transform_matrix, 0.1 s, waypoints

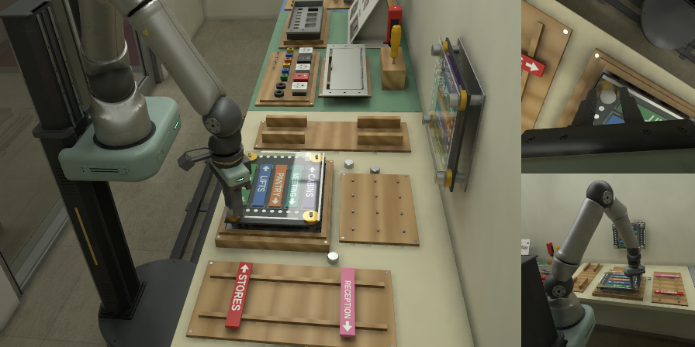R 379 -254 75, 0 0 -100, -57 82 0, 33. Base. Camera 608 -1093 786, -15 79 -59, 99 14 -7
matrix: -0.819 -0.574 -0.002 0.379 -0.574 0.819 -0.003 -0.254 0.003 -0.001 -1.000 0.075; gripper: 0.033
base: 0.000 0.000 0.000

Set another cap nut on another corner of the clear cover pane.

matrix: -0.359 -0.933 0.004 0.379 -0.933 0.359 0.004 -0.254 -0.005 -0.002 -1.000 0.075
